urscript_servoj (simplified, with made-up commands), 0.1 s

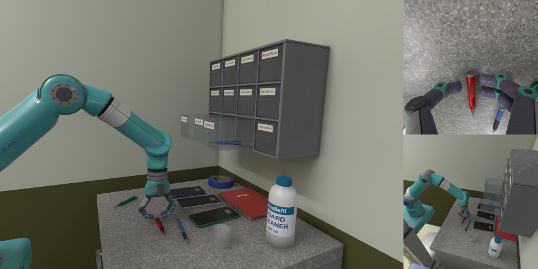R joints 79 39 89 -16 61 -9, 146 -429 13, 0 1 -100, 6 -100 0, 22, tips 0 -19 108, 10 18 109, -10 18 109. Torso joints 524. Camera -521 -312 372, 92 -35 -15, -35 -94 2
servoj([1.3741, 0.6782, 1.5604, -0.2826, 1.0617, -0.1528])
rq_move(202)
set_thumb([0.000, -0.019, 0.108])
set_index([0.010, 0.018, 0.109])
set_middle([-0.010, 0.018, 0.109])
set_torso([0.524])

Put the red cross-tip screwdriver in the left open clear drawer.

servoj([1.3735, 0.7002, 1.5803, -0.2644, 1.0083, -0.1370])
rq_move(203)
set_middle([-0.010, 0.017, 0.109])
